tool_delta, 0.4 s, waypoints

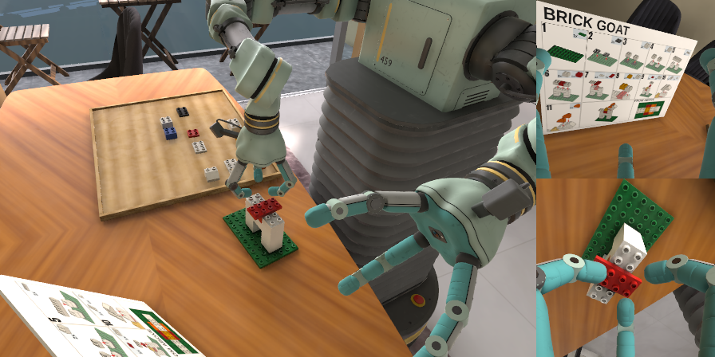R 3 481 528, 0 100 0, 81 0 59, 39, tips 0 -28 133, 24 14 133, -23 13 133. L 100 296 194, -83 39 -41, -54 -76 36, 142, tips 0 82 147, 71 -41 147, -71 -41 147. Base. Camera 1345, 3 65 76, 100 -4 0

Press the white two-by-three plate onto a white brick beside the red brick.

R632514515500500441504t500499500i502501500m498501500 L500501500 B500500500
